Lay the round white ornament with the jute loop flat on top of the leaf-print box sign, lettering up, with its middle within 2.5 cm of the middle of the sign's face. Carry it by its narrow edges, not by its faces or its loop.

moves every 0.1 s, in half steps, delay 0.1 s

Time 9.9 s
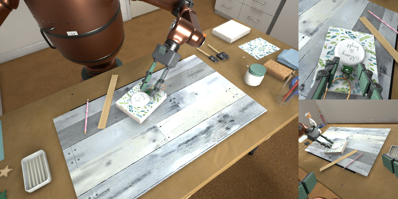C550 R360582370586548482473512404138e281616434 L492642384450571450430500571048e536611501

L503434505
L506416508500500500540
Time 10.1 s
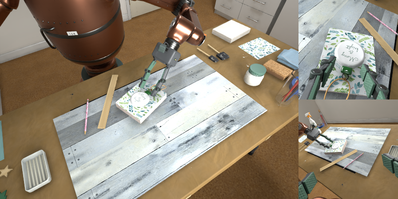C550 R360582370586548482473512404138e281616434 L492640384450571451430500571064e537610501

L510406510
L511402512500500500529
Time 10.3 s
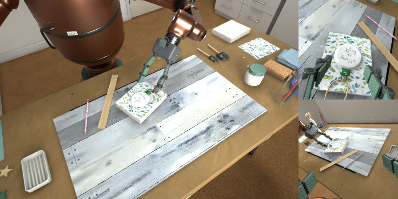C550 R360582370586548482473512404138e281616434 L493634384450571450430500571081e539607500

L511408512
L511418512
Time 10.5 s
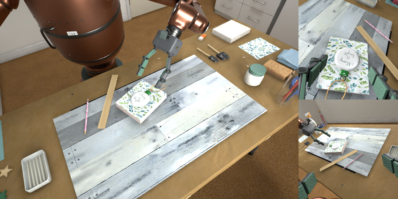C550 R360582370586548482473512404138e281616434 L493627385450571450429500571099e541604500

L510432510
L508446509
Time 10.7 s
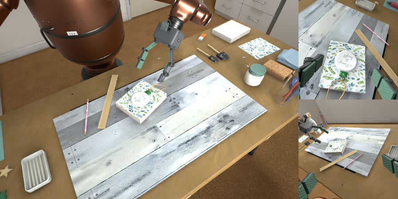C550 R360582370586548482473512404138e281616434 L494620386451571450429500571110e543601499

L505464507
L503480505
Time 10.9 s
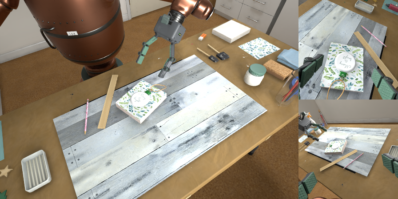C550 R360582370586548482473512404138e281616434 L495615387451571450429500571110e544599499

hold
hold
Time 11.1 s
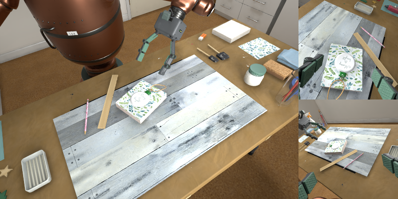C550 R360582370586548482473512404138e281616434 L495613387450571450429500571110e544598499

hold
hold
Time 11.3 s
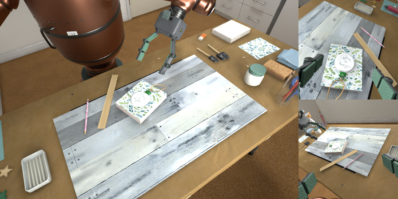C550 R360582370586548482473512404138e281616434 L496613387450571450430500571110e544598499

hold
hold
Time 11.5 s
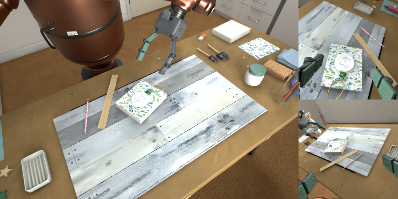C550 R360582370586548482473512404138e281616434 L496613387450571450430500571110e544598499

hold
hold
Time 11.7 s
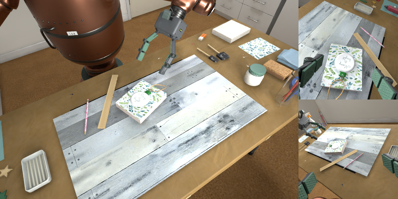C550 R360582370586548482473512404138e281616434 L496613387450571450430500571110e544598499

hold
hold
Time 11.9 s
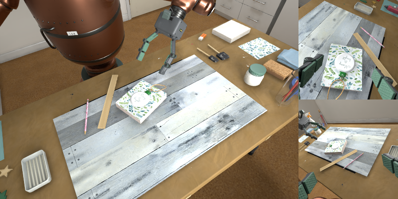C550 R360582370586548482473512404138e281616434 L496613387450571450430500571110e544598499

done
